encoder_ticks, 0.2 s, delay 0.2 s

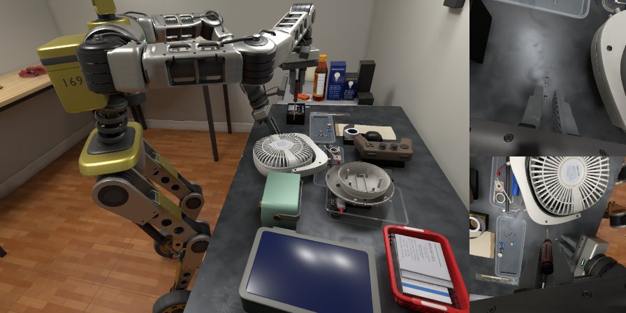R joints 85 11 -76 62 -100 100 142, 541 -57 957, -3 0 -100, -100 5 3, 14. L joints 89 15 -126 89 60 -38 -114, 503 20 768, 38 -22 -90, -50 -87 0, 16. Torso joints 391. Base. Camera 184 -796 1271, 15 81 -57, 97 -24 -8
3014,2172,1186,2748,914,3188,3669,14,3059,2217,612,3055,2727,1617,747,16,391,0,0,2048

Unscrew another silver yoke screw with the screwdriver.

2974,2187,1176,2754,892,3149,3787,1,3055,2343,690,3243,2374,1580,936,16,391,0,0,2048
